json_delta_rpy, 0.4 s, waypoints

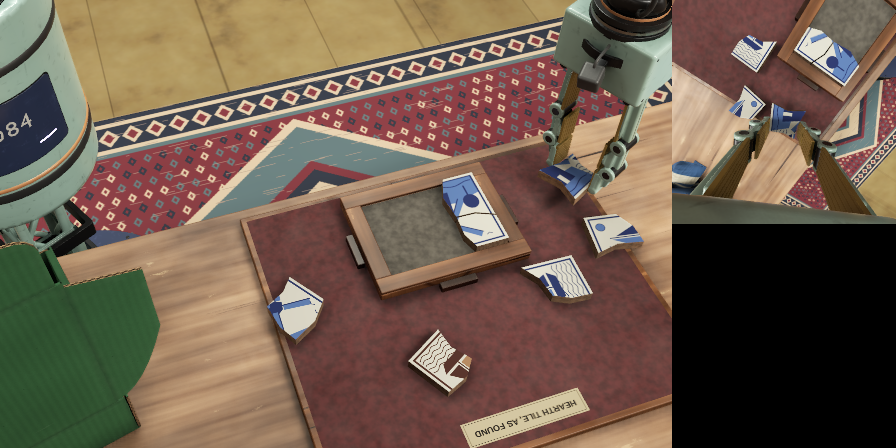R 706 492 76, 1 0 -100, -100 3 -1, 54. Camera 988 -267 900, -43 44 -79, 72 70 0

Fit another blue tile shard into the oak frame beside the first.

{"arm": {"position": {"x": -24.0, "y": -34.8, "z": 23.3}, "rotation": {"roll": -0.4, "pitch": 0.4, "yaw": 29.9}, "grip": 0.26}}
